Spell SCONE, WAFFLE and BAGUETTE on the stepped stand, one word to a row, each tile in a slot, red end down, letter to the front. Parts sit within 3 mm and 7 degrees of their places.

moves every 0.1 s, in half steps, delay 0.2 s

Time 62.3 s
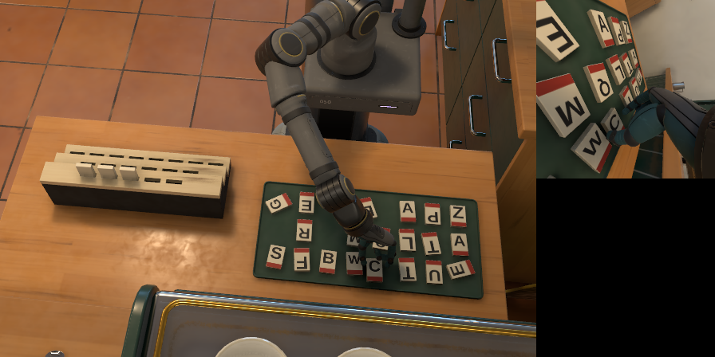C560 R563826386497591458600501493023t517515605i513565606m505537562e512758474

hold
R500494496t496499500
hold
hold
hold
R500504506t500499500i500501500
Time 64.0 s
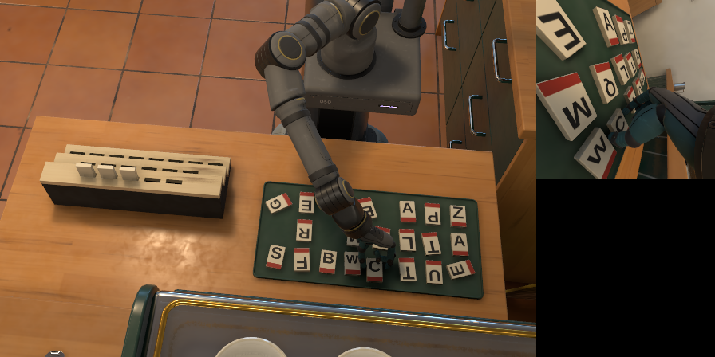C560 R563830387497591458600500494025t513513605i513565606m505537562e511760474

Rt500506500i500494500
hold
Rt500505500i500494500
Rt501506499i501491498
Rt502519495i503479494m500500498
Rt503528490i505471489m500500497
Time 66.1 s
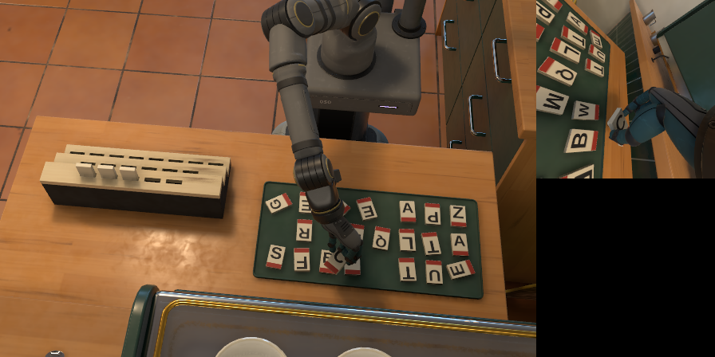C560 R541811384489599487570498428018t513518605i513560605m506538554e515741480

R394464515511576468500
R392464519507576466500
R391466525503576466500
R389466529499574466500
R389468533497574466500
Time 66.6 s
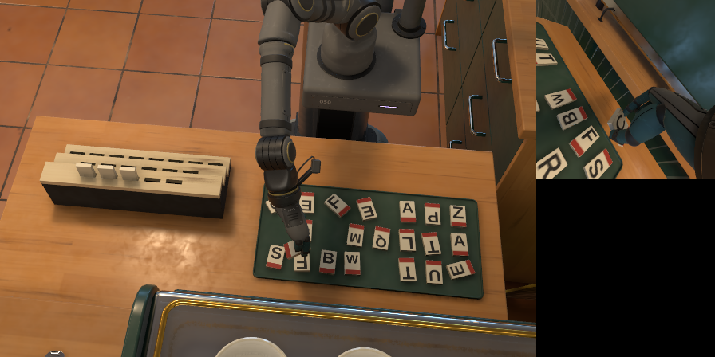C560 R519803387510599497518495402018t513518605i513560605m506538553e515734487

R387468535491574464500
R387472541487574466500
R387472545483572466500
R387472549479572469500
R389474553475572471500
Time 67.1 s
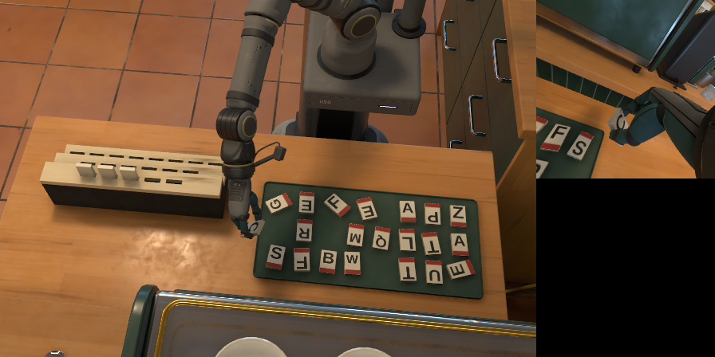C560 R497796393529594483466493406018t513518605i513560605m506538553e513729497

R389476555471572475500
R391480559467570477500
R394482563463570481500
R396486569460570483500
R400490573458568487500
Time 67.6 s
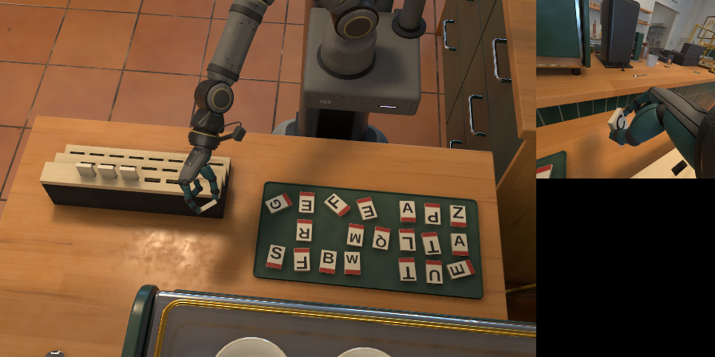C560 R470790405528578445417491444018t513518605i513560605m506538553e512725509

R404498579456566493500e464530569
R412504580456564497500t500511498e462542567
R430516578458554501500e460552563
R448528567466540503500t500513497i501488497e459560557
R469532547478522503500t500511498i501490498e467554543
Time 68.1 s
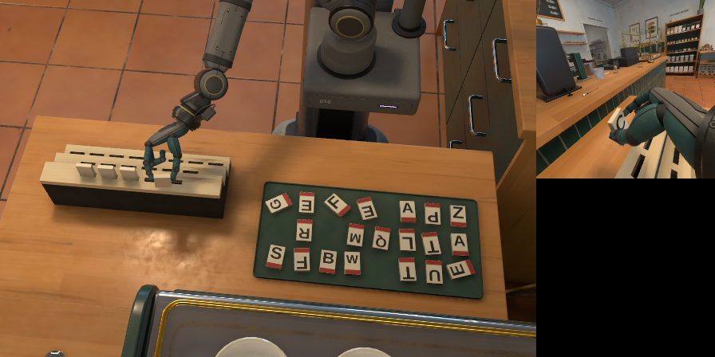C560 R448788421497554416401488495018t513518605i513560605m506538553e506730523

R485530524t501510498i501491498
R494520508496502500500
R500510502t501509498
hold
hold
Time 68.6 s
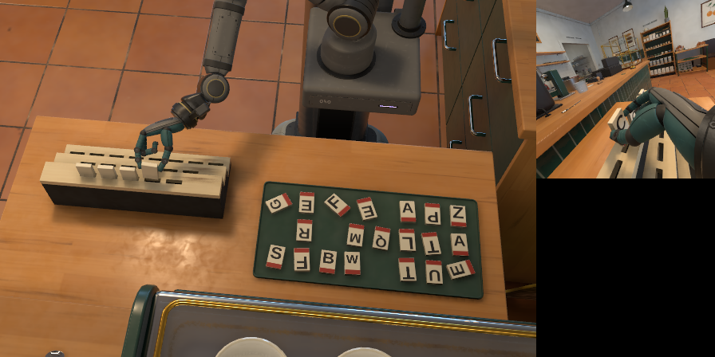C560 R442793429485542411401487511018t512518605i512560605m506538553e499740532

Rt501511498i502490498
Ri502489498
R500500498
hold
hold
hold
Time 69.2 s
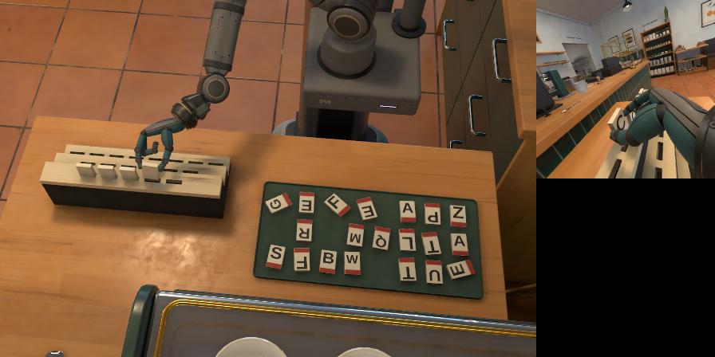C560 R442794429485542411401487511018t512518604i513560605m506538553e499740532

R500502498
R500504498500500502500
R500506498
R502508500
R502508500
R504508500
R504508498
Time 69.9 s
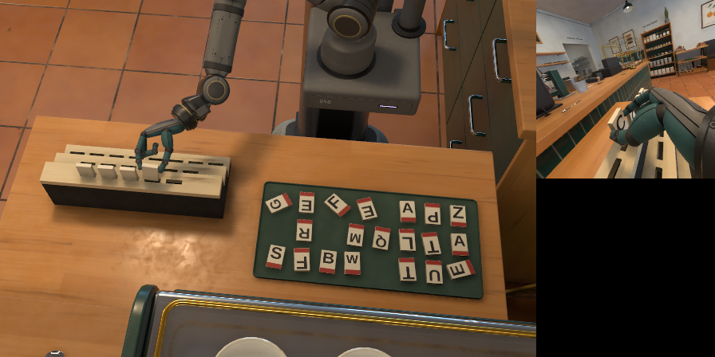C560 R442795429485542411401486511018t512518604i513560605m506538553e499741532

R504508498500500498500t502511498i501490498
R502510498500500496500
R498510500500500492500
R496510500500500488500
R494510498498500486500
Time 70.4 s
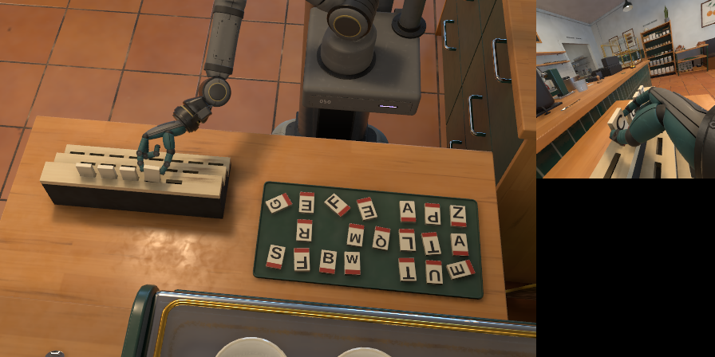C560 R443796429485542410401487511018t513518604i513560605m506538553e498742532

R494508498498500486500
R496508498500500488500
R498506500500500492500
R498504500
R498502500500500498500
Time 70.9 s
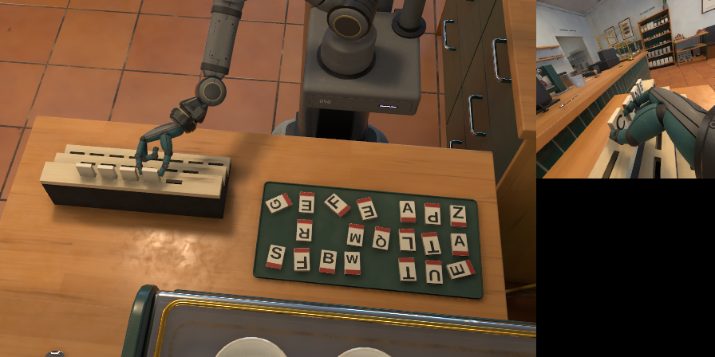C560 R441799429489542410401497511018t513518605i513560605m506538553e498743532

hold
hold
Rt501508499i501492499
Rt500503500i500497500
Rt500499500i500501500
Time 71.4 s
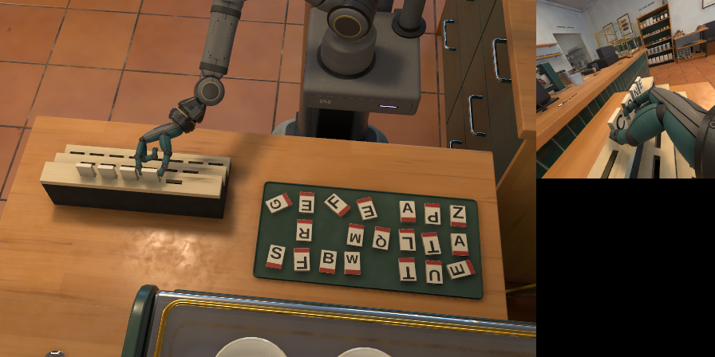C560 R441799429490543410401499511018t513518605i513560605m506538553e498743532

Rt500499500
Rt500498500i500502500
Rt500498500i500502500
Rt500497500i500503500
hold
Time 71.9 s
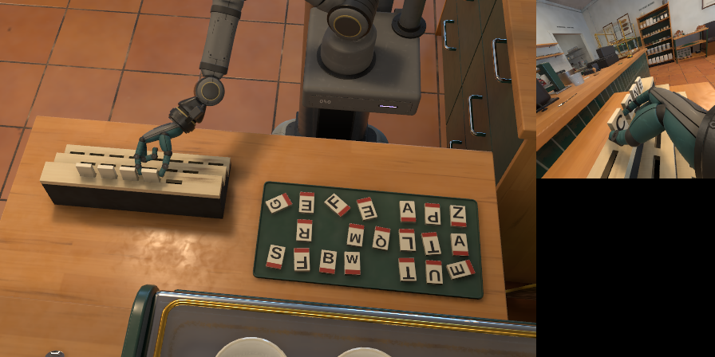C560 R441799429490543410401499511021t513516605i513562606m506538553e498742532

hold
hold
Ri500501500
hold
R502500500
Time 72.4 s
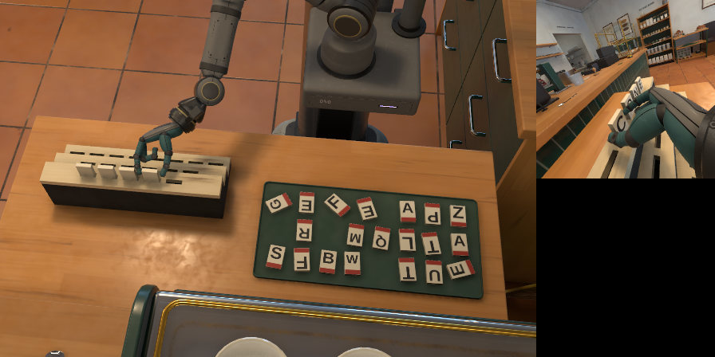C560 R441799429490543410401499511025t513513605i513564606m506538553e498742532

R502498506
R504494514500502500500
R513484528506504500500
R525472535514504498500
R543464525530492497500m500499504
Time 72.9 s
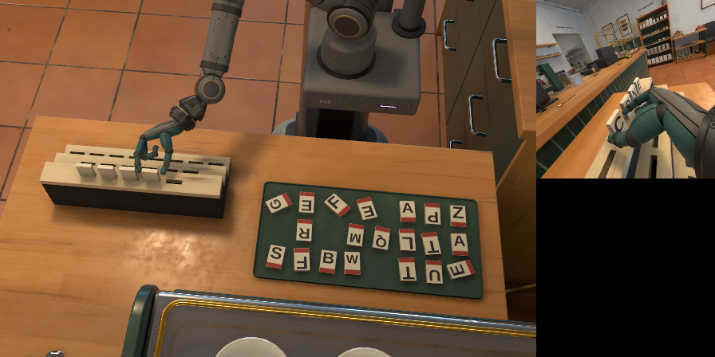C560 R442799431489543410401499511025t513513605i513565606m506538553e498742533

R558462504544478497500m500498506
R570468480554460499500m500499507
R575474464556448503500m500500505
R575482454552440507500m500500504
R573490450550436511500
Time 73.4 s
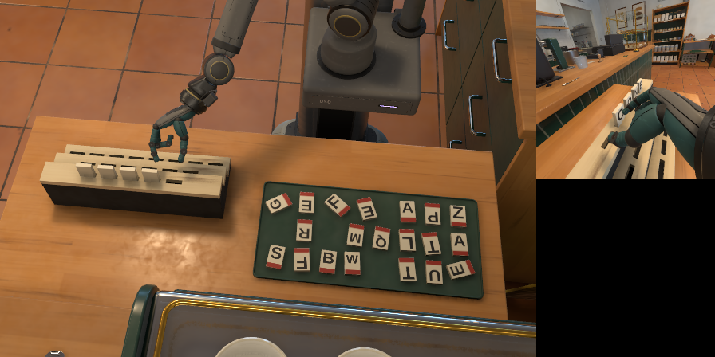C560 R453793433502566425400498497025t513513605i513565606m506536559e513723527

R571498448546432513500t500501500
R569504446542430517500
R567508446539428521500
R565512446535426523500
R563514448529426527500
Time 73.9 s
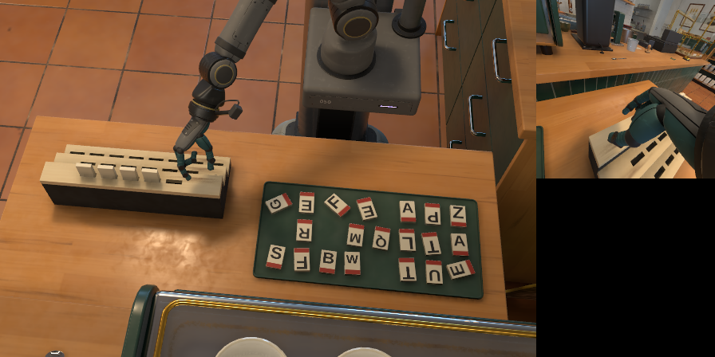C560 R468792424522587456412498453024t513514605i513565606m506536562e524716512

R561518450525426527500
R559520450519424530500
R559520452517424530500
R555522455511424532500
R555524457507424532500
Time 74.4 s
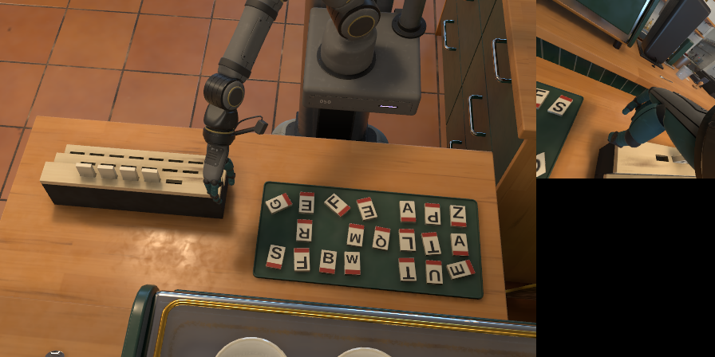C560 R482796414518598489451499413024t513514605i513565606m506536562e521720505

R553526459503422532500
R551526461501422530500
R547528463497422530500
R545530465493422528500
R543532469489420526500
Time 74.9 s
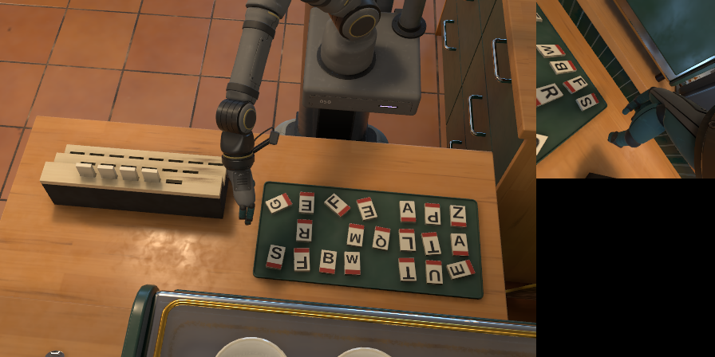C560 R494802405494600499514500401024t513514605i513565606m506536562e514726500

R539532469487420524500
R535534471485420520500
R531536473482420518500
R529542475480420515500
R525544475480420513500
